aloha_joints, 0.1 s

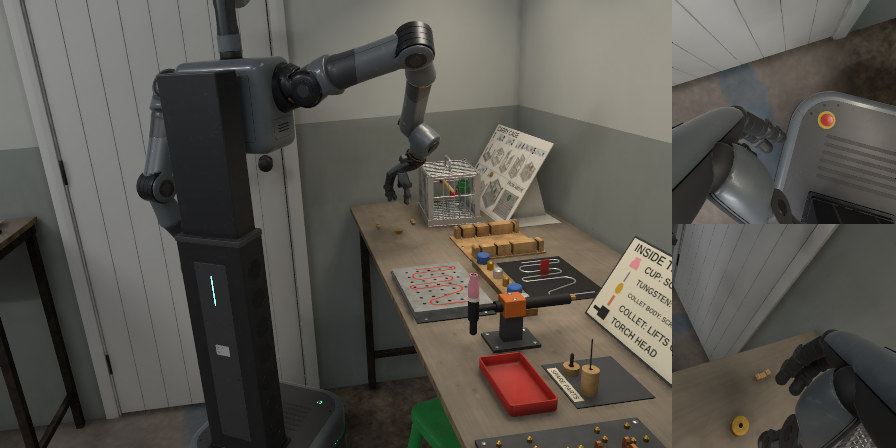R joints 11 110 -50 124 141 -25 -80, 350 -362 944, 0 0 -100, 48 88 0, 48, tips 17 14 124, 26 79 125, 6 79 124, -13 41 66. L joints -29 8 -17 61 27 -34 40, 71 200 540, -40 -65 -65, -47 -47 75, 96, tips 17 13 122, 29 -106 123, 6 -107 125, -18 -107 121. Torso joints 783. Base. Camera -1240 -906 1440, 85 41 -32, 42 -91 -7
[-0.510, 0.141, -0.290, 1.070, 0.466, -0.602, 0.693, 1.00, 0.017, 0.013, 0.122, 0.029, -0.106, 0.123, 0.006, -0.107, 0.125, -0.018, -0.107, 0.121, 0.189, 1.922, -0.873, 2.159, 2.455, -0.431, -1.388, 0.50, 0.017, 0.014, 0.124, 0.026, 0.079, 0.125, 0.006, 0.079, 0.124, -0.013, 0.041, 0.066, 0.783, 0.000, 0.000, 0.000]

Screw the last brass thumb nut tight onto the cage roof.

[-0.509, 0.142, -0.290, 1.069, 0.468, -0.602, 0.692, 1.00, 0.017, 0.013, 0.122, 0.029, -0.106, 0.123, 0.006, -0.107, 0.125, -0.018, -0.107, 0.121, 0.164, 1.810, -0.904, 2.121, 2.300, -0.386, -1.319, 0.50, 0.017, 0.015, 0.124, 0.026, 0.079, 0.125, 0.006, 0.079, 0.124, -0.013, 0.041, 0.066, 0.783, 0.000, 0.000, 0.000]
